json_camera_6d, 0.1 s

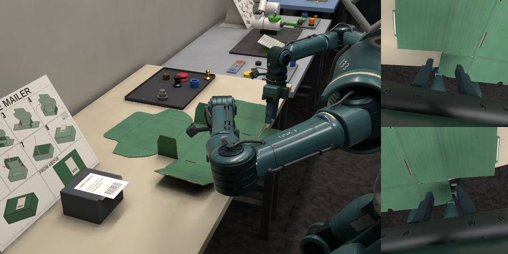R 271 -32 1586, -6 93 36, 46 -30 84, 44. L 92 127 1280, 6 84 55, 46 -51 73, 44. Base. Camera 752, -1 -89 -46
{"right": {"position": [0.271, -0.032, 1.586], "rotation": [-0.888, -0.217, 0.405, 0.455, -0.296, 0.840], "gripper": 0.044}, "left": {"position": [0.092, 0.127, 1.280], "rotation": [-0.884, -0.207, 0.418, 0.463, -0.509, 0.726], "gripper": 0.044}, "base": [0.000, 0.000, 0.000]}

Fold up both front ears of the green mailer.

{"right": {"position": [0.274, -0.013, 1.593], "rotation": [-0.888, -0.217, 0.406, 0.451, -0.231, 0.862], "gripper": 0.044}, "left": {"position": [0.098, 0.145, 1.292], "rotation": [-0.884, -0.207, 0.419, 0.463, -0.509, 0.725], "gripper": 0.044}, "base": [0.000, 0.000, 0.000]}
